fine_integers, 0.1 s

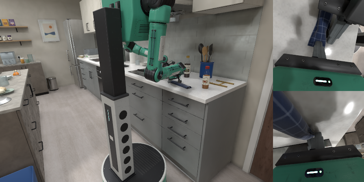R 469 -4 16, 18 66 -73, -97 26 -1, 0. L 508 15 17, -6 -42 -91, -99 17 -1, 0. Base. Camera -603 -831 414, 59 73 -34, 76 -65 -5
46944,-351,1560,-15063,19595,5937,0,50786,1520,1740,17973,-21285,4036,0,0,0,0

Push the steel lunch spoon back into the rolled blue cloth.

46975,-1567,1389,-15124,19676,5866,28,50779,1602,1367,18017,-21295,3963,0,8,-1,2
